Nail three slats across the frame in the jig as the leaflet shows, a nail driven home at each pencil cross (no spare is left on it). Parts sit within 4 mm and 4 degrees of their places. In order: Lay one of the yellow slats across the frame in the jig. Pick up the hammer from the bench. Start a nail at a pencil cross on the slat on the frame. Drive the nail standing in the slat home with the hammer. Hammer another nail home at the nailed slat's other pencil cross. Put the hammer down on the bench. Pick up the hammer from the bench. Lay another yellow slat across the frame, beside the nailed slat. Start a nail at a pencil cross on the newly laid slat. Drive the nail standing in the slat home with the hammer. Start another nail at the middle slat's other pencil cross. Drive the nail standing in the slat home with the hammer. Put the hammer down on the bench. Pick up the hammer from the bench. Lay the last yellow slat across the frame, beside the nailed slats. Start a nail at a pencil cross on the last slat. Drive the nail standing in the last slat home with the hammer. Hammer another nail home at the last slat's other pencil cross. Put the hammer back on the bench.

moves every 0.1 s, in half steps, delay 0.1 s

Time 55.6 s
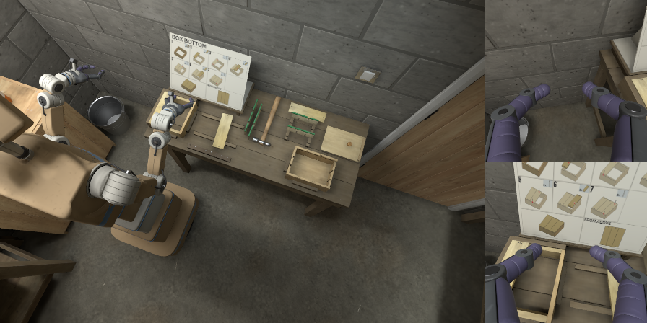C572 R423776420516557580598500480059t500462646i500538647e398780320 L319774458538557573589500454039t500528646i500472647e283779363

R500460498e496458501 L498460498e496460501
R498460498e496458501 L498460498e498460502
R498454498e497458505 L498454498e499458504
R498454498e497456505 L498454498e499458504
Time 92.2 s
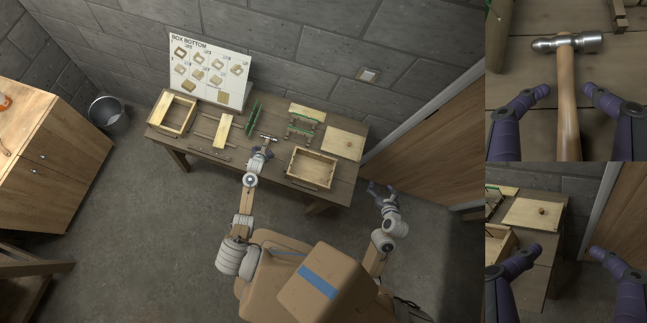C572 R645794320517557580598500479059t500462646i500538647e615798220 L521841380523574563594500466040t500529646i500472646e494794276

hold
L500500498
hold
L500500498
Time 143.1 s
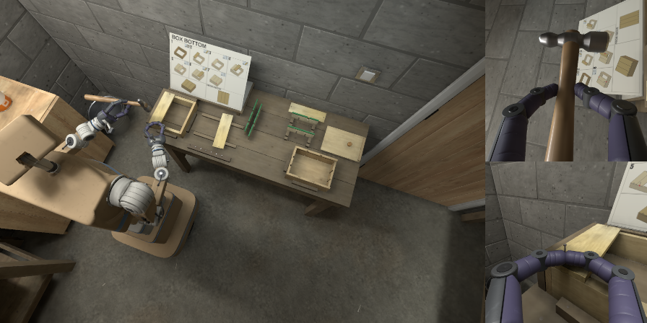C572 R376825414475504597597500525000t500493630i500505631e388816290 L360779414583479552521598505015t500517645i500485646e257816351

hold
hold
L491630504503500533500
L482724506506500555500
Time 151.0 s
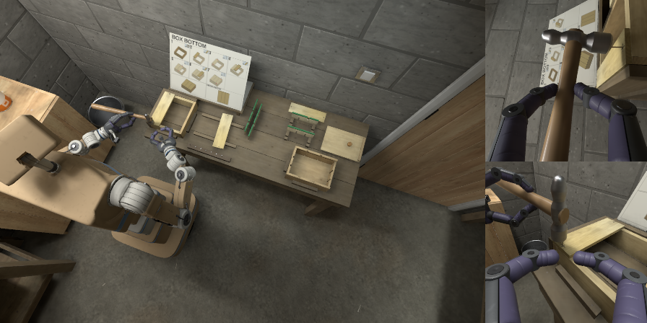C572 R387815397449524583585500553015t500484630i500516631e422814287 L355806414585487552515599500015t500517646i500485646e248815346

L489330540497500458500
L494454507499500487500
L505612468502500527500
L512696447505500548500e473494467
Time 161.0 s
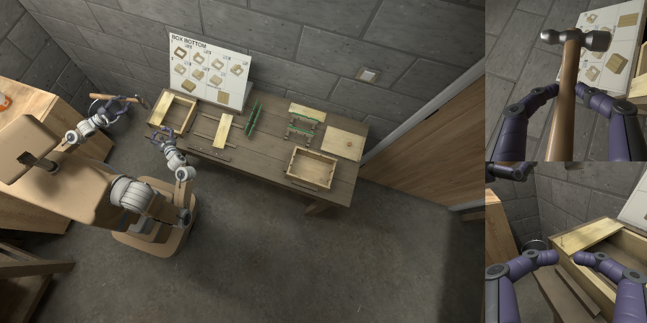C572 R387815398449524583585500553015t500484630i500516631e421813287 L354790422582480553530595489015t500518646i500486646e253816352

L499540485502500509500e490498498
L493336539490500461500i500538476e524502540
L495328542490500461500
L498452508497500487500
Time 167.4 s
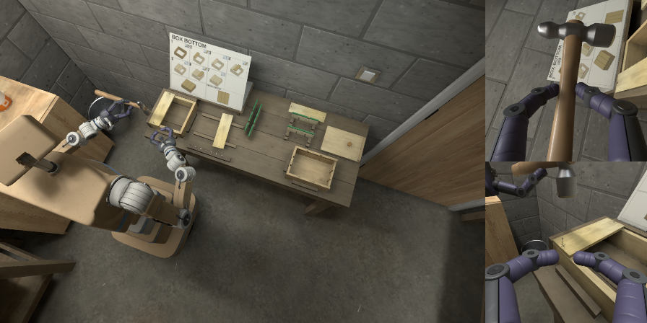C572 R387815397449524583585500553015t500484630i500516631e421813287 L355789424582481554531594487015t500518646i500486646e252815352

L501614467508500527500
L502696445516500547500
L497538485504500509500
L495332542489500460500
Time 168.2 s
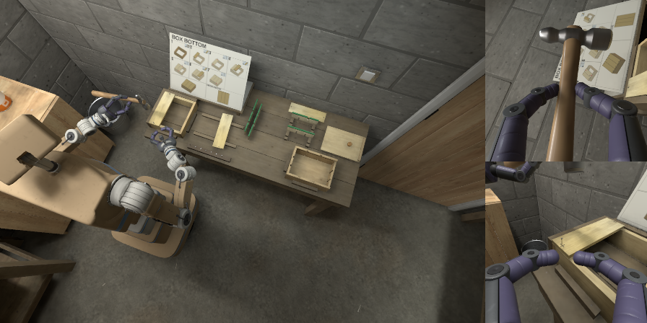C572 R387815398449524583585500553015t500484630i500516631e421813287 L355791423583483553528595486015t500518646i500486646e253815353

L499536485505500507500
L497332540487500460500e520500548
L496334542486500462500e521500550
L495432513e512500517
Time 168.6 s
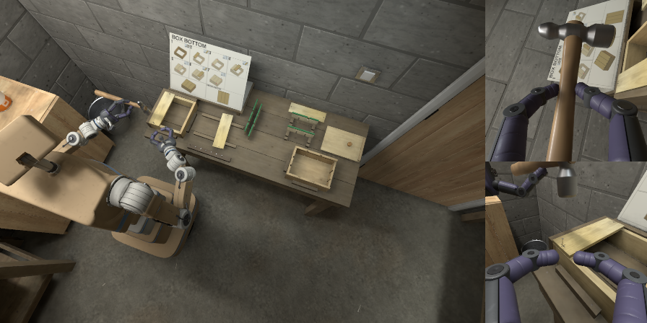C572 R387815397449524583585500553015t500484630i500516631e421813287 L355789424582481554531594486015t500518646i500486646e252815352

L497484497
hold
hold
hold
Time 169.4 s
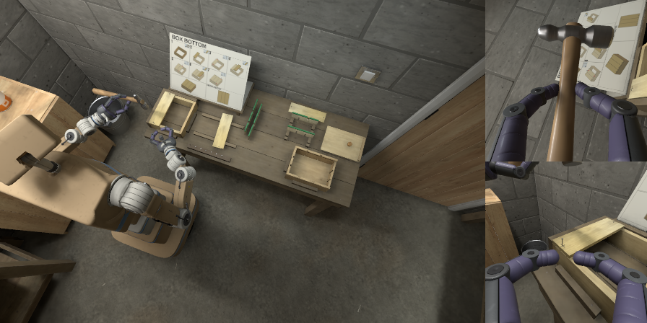C572 R387815397449524583585500553015t500484630i500516631e421813287 L354786424582480554533593485015t500518646i500486646e253815354

L493494484514498503500
L496494491
L503566480505500515500
L509688451510500545500
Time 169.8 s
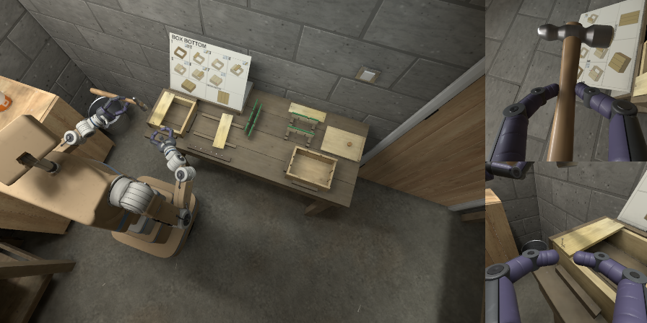C572 R387815397449524583585500553015t500484630i500516631e421813287 L354791420583481553526596493015t500518646i500486646e251815351

L505636462506500534500
L494420515496500481500
L492314545490500455500
L494382527494500472500
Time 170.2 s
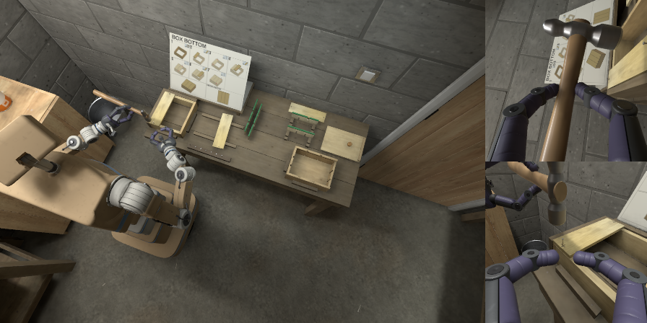C572 R387815397449524583585500553015t500484630i500516631e421813287 L354794420583482553525597494015t500518646i500485646e250815348

L501536488502500509500
L507682450510500545500
L503636460507500532500
L494412517497500479500
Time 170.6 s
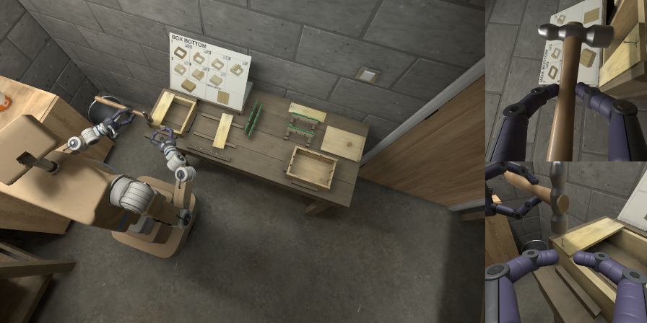C572 R387815397449524583585500553015t500484630i500516631e421813287 L355811415585493552511599496015t500518646i500486646e250815347

L492316545492500455500
L494380527495500470500
L499534487500500508500
L507682450508500545500
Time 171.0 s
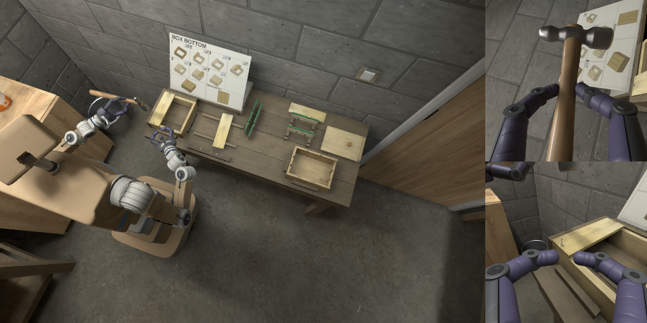C572 R387815398449524583585500553015t500484630i500516631e421813287 L354788422582479553529595493015t500518646i500486646e253816351

L505634462507500532500
L494418517497500479500
L491310547492500455500e521500552
L494380527495502470500e514500538
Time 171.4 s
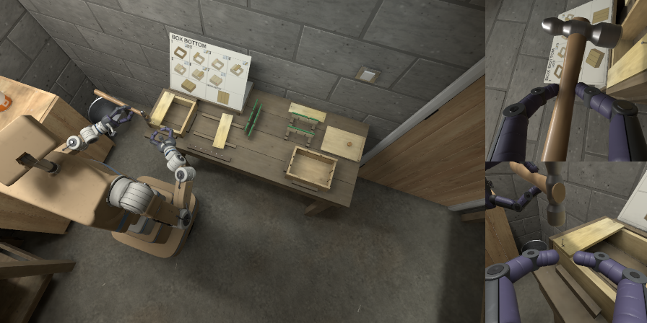C572 R387815397449524583585500553015t500484630i500516631e421813287 L354794420583482553524597494016t500518646i500485646e251816347

L499534487503500507500
L507682450510500545500
L505634460507500532500
L494420517497500479500
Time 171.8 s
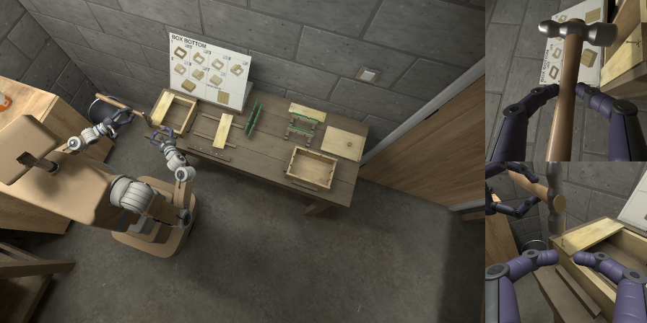C572 R387815397449524583585500553015t500484630i500516631e421813287 L355811415585494552510599496016t500519646i500486646e249815348

L492312545490500455500
L494382527494500472500
L497460505498500489500
hold
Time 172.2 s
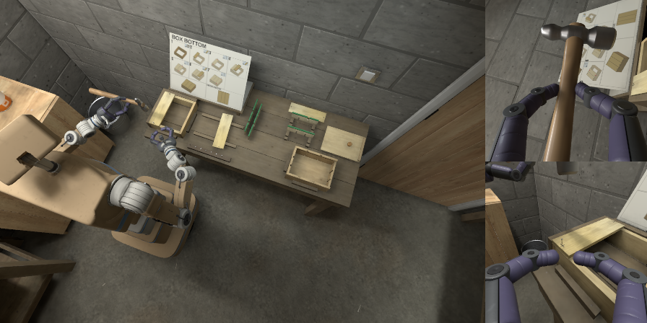C572 R387815398449524583585500553015t500484630i500516631e421813287 L354786422582479553530595492016t500518646i500486646e252816352

hold
hold
hold
L498496498
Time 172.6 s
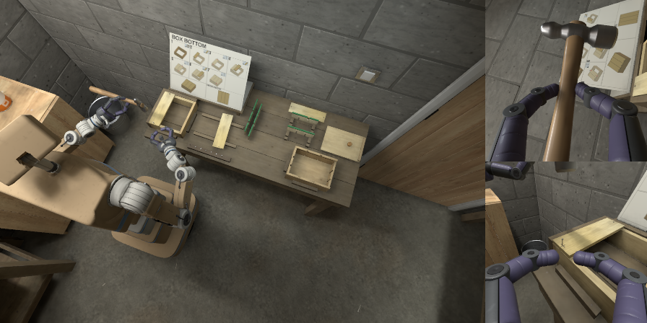C572 R387815397449524583585500553015t500484630i500516631e421814287 L354786422582478553530595492016t500518646i500486646e252816352

L498496498
L501498504495502495500
L502500509490502491500
L503498507
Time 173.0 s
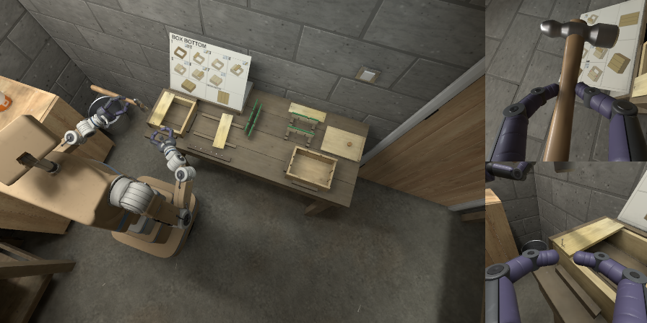C572 R387815397449524583585500553015t500484630i500516631e421813287 L354786423582478553533594489016t500518646i500486646e253816352

L501518496497500503500
L503624468507500530500
L504698448514500548500
L500542484504500509500
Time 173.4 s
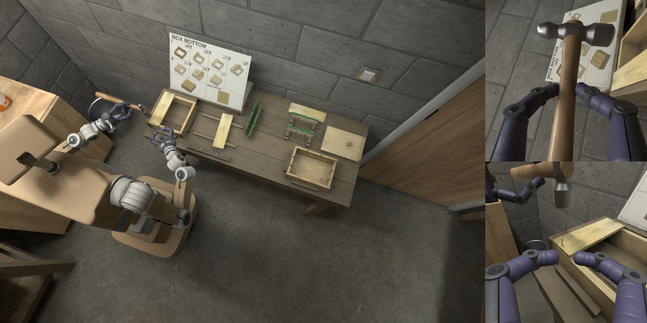C572 R387815397449524583585500553015t500484630i500516631e421813287 L355805419584489552519598491016t500518646i500486646e251816350

L496338536489500460500
L495332542489500460500
L496456507496500489500
L501616467508500528500
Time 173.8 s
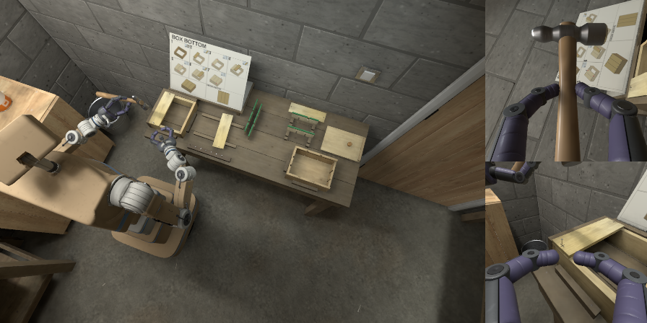C572 R387815398449524583585500553015t500484630i500516631e422813287 L354787423582479553533594487015t500518646i500486646e254816352

L504696446514500548500
L499544485504500509500
L495332540491500459500e519500543
L495334540488502462500e520500546
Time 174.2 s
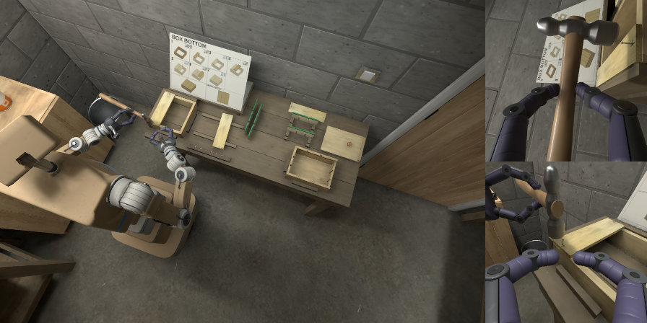C572 R387815397449524583585500553015t500484630i500516631e421814287 L355802419584486553522597491016t500518646i500486646e251816347

L496456507496502489500e506500512
L501616467508500527500e480500471
L504696446514498548500
L500542484502500511500
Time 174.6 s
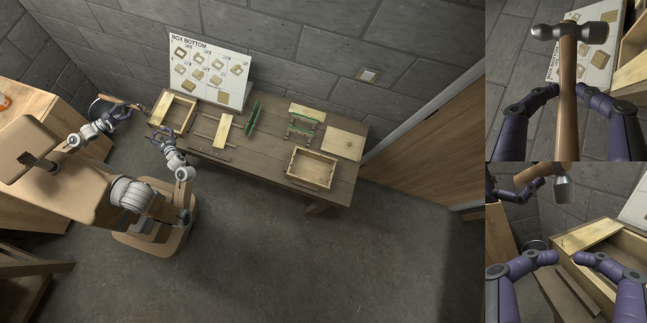C572 R387815397449524583585500553015t500484630i500516631e421813287 L355805419584489553519598491015t500518646i500486646e251816350

L495332540489500458500
L495332542490500461500
L496452509498500489500
L501616467508500527500
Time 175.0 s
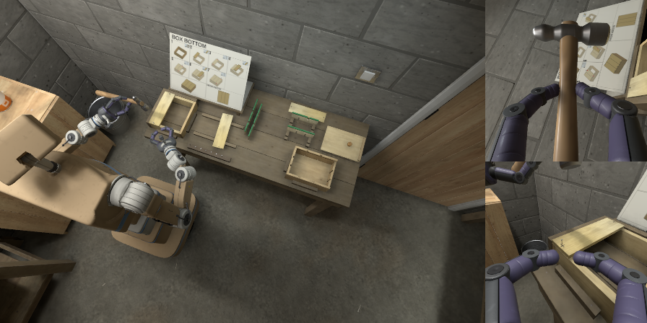C572 R387815398449524583585500553015t500484630i500516631e422813287 L354788423582479553532594488015t500518646i500486646e253816352

L504696446512500546500
L499536487502500509500
L495336540490500461500
L495326542489500458500
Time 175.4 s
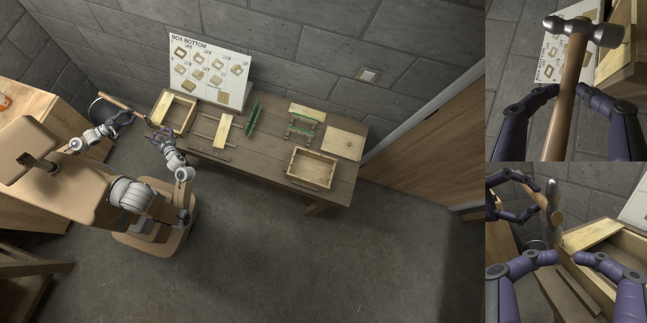C572 R387815397449524583585500553015t500484630i500516631e421814287 L355802419584487553521597491016t500518646i500486646e250816347

L495430513
hold
L497494495501500496500
hold
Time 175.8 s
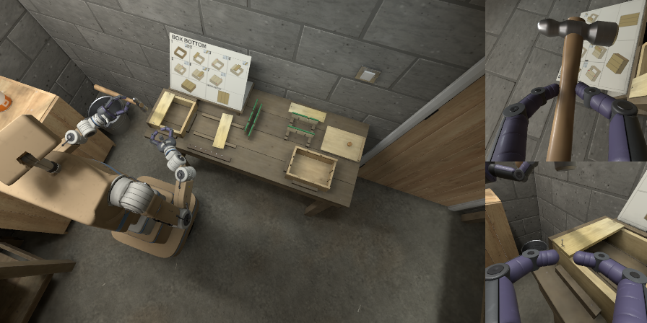C572 R387815397449524583585500553015t500484630i500516631e421814287 L354787423582478553533594487016t500518646i500486646e254816352

hold
L506496508495502503500
L511494515490502506500
L508492512493502505500
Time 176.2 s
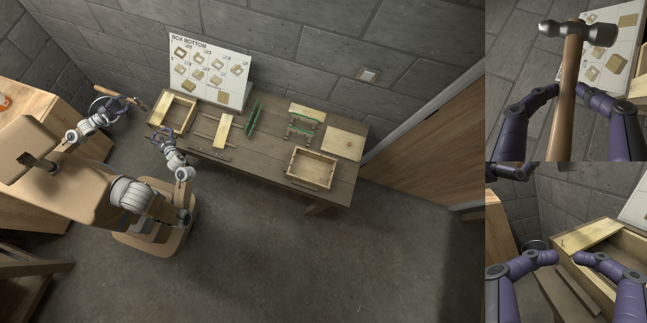C572 R387815397449524583585500553015t500484630i500516631e421814287 L355787424582481553531594485016t500518646i500486646e254816352

L501514496499500506500
L499624467512500529500
L500700447518500547500
L497534487504500509500
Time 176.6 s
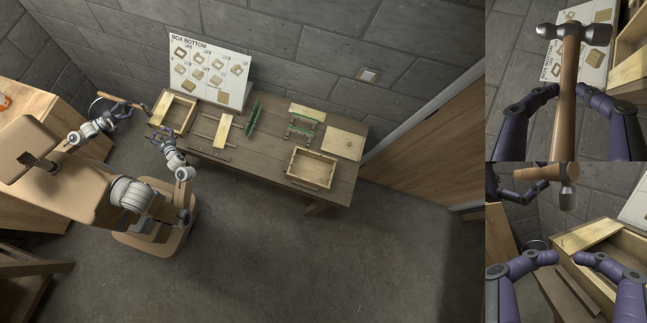C572 R387815397449524583585500553015t500484630i500516631e421813287 L356806421585493553515598488016t500518646i500486646e253816352

L497334538484500461500e521498550
L498328543484500461500e524498555
L498456508496500491500
L499616467510500527500
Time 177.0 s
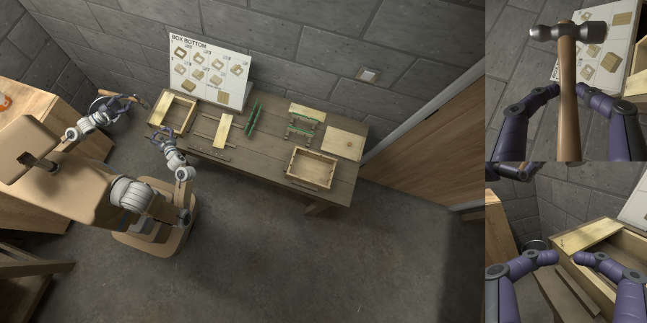C572 R387815398449524583585500553015t500484630i500516631e422813287 L356788425583484553529594483015t500518646i500486646e254815356

L498694444518500545500
L497536485505500507500
L499332541487500460500
L498330543484502461500
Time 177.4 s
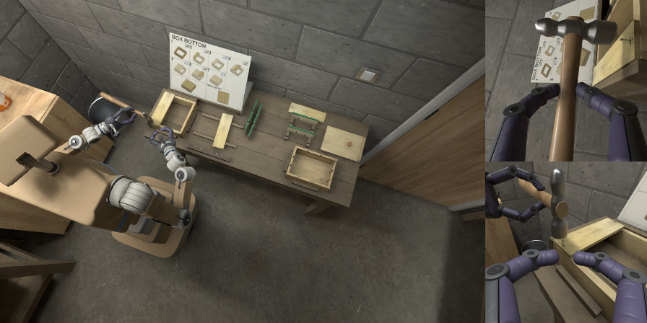C572 R387815397449524583585500553015t500484630i500516631e421814287 L356802421584491553518598488016t500519646i500486646e251816349

L498454508494502488500
L497614467511498525500
L498696444520498546500
L497536485504500509500
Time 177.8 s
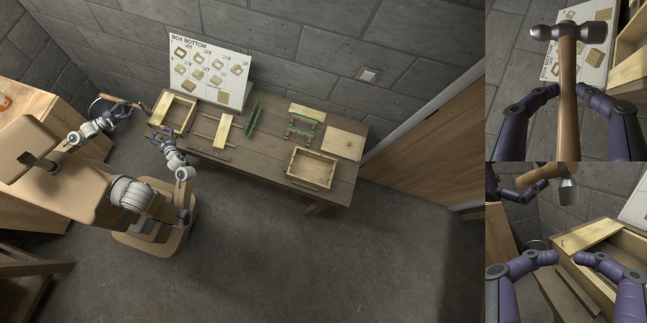C572 R387815397449524583585500553015t500484630i500516631e421814287 L356805421584493553516598488015t500518646i500486646e252816352

L499338541486502462500
L500332543486502462500
L498452508496500489500
L498614465510498527500
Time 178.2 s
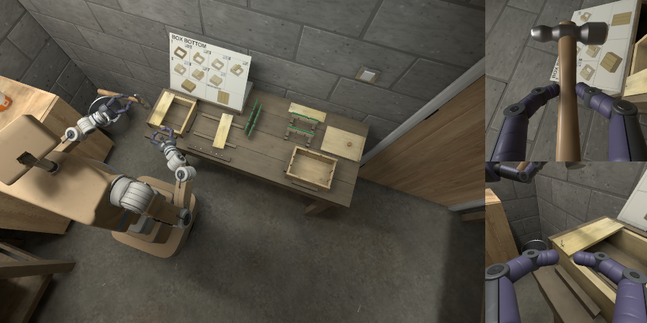C572 R387815398449524583585500553015t500484630i500516631e422814287 L356789425583485553528595483015t500518646i500486646e254816354

L498698444518500545500
L497544485504500509500
L499338539486500462500e521498550
L501332541486500462500e524496555
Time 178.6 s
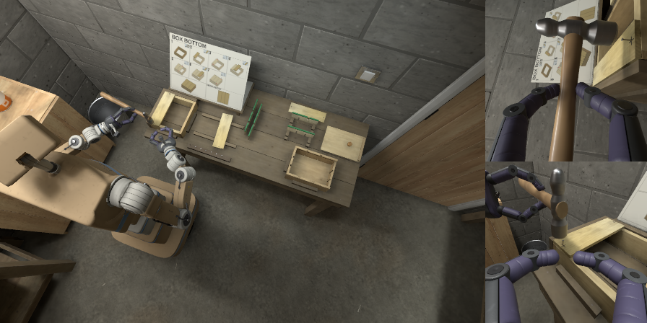C572 R387815397449524583585500553015t500484630i500516631e421814287 L356802421584491553518598488016t500519646i500486646e252816348

L497428514493502484500e511498523
hold
hold
hold
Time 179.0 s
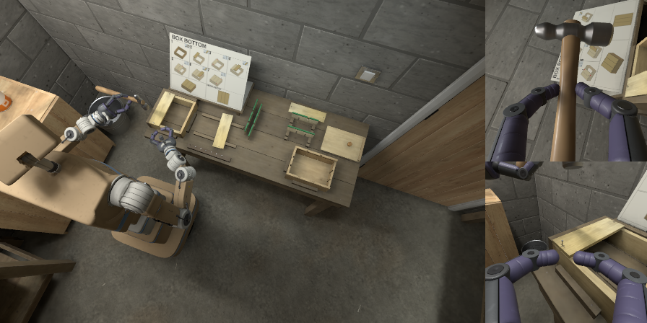C572 R387815397449524583585500553015t500484630i500516631e421813287 L355787425583484553529594483015t500518646i500486646e254815355

hold
hold
hold
L496494491504498499500
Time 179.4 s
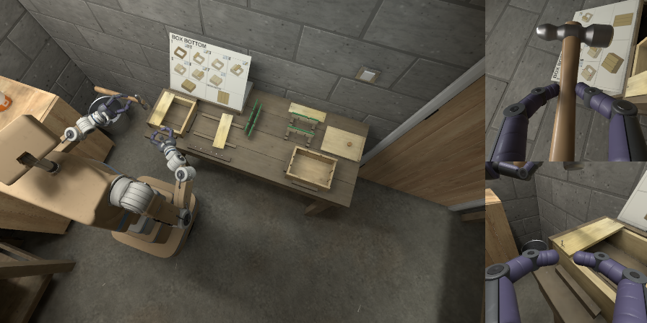C572 R387815397449524583585500553015t500484630i500516631e421813287 L356787425583484553529594483015t500518646i500486646e254815355

L493494484508498502500
L493494486
L496518489503500505500
L503626468509500531500
